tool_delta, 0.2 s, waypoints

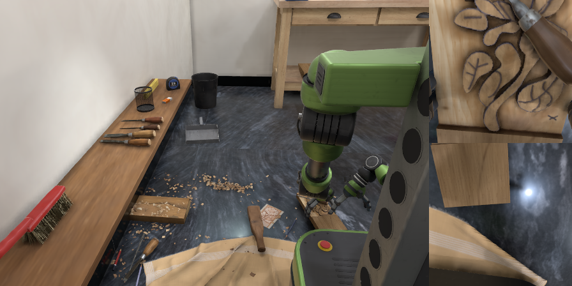R 567 916 1016, 0 100 0, 99 0 16, 126, tips 0 -86 139, 12 85 140, -12 85 140. L 502 1049 1151, -4 100 -1, 99 4 13, 123, tips 0 75 145, 12 -65 147, -12 -65 147. Camera 1090, -1 49 87, 100 2 0

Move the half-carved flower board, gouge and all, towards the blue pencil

R500500500t500500500i500500500m500500500 L500501514500500500485t500478506i500524503m500524503
